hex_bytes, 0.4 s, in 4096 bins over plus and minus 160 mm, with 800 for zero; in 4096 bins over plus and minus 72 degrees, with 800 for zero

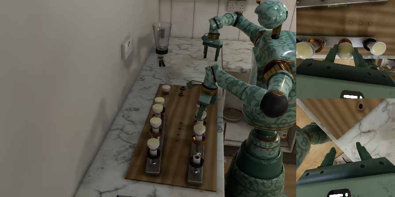R 373 705 1688, -7 99 -8, -78 0 62, 64. L 230 744 1127, -17 98 6, 39 1 92, 48. Base. Camera 1821, -1 51 86, 100 1 0

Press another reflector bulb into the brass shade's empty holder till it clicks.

8008008008008008006A281A7FC77E800800800A7B800800800
